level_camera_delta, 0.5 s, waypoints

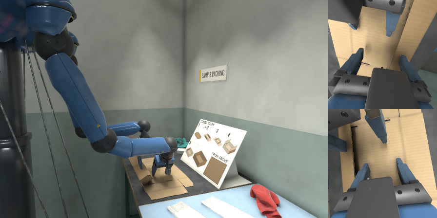R -21 441 1030, -21 81 54, 93 0 37, 70. L -81 420 1079, 14 99 5, -93 15 -34, 94. Base. Camera 462, 0 10 100, 100 1 0

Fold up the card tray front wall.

R499508500499500500501 L502508501501500498500 B500500500
